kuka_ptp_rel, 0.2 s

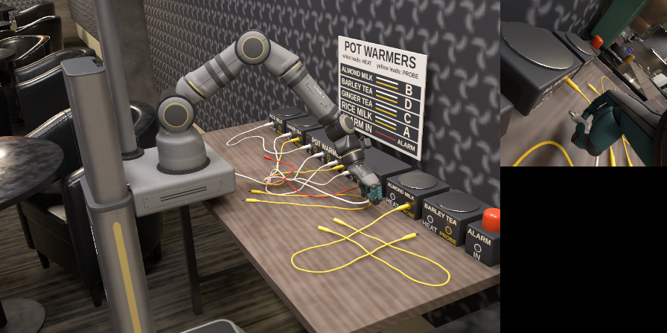R joints 18 49 -11 95 -56 28 116, 475 -302 851, 10 0 -100, 0 -100 0, 1, tips 15 29 90, 15 47 92, 5 38 53. Torso joints 592. Base. Camera -273 -1313 1513, 34 85 -40, 91 -40 -7

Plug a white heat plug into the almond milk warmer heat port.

PTP_REL {A1 0.89, A2 3.16, A3 2.16, A4 -5.84, A5 2.12, A6 3.07, A7 -2.40}
GRIP(0.0)
